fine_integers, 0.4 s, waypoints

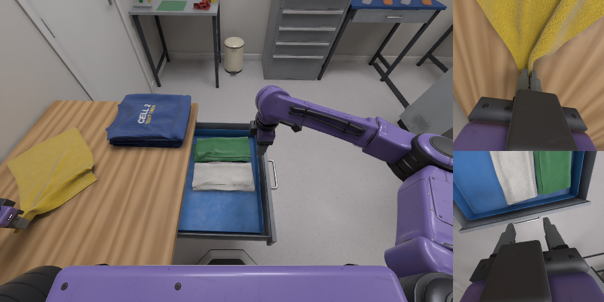R 504 -118 957, 11 0 -99, 99 -3 11, 60. L 252 657 868, 1 16 -99, -5 -99 -16, 7. Base. Head 0 56. Camera 115 0 1482, 56 0 -83, 0 -100 0
50413,-11815,95699,21953,21343,1215,5978,25239,65712,86812,-29808,765,-119,671,0,0,0,0,9768

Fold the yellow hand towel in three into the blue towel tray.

50772,-11825,95484,21987,21375,1154,5978,25577,65700,86707,-29811,789,-34,669,108,0,0,2,9763
